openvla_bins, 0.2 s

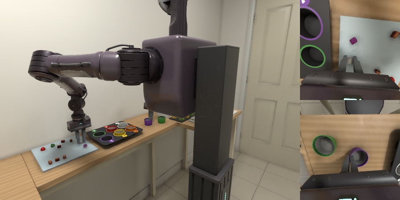R 6 132 1194, -3 98 17, -66 11 -74, 3. L -378 224 900, 2 97 22, -70 17 -69, 18. Base. Camera 442, -2 -97 -23

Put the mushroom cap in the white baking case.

128 128 128 128 128 128 0 128 127 128 128 128 128 34 128 128 128
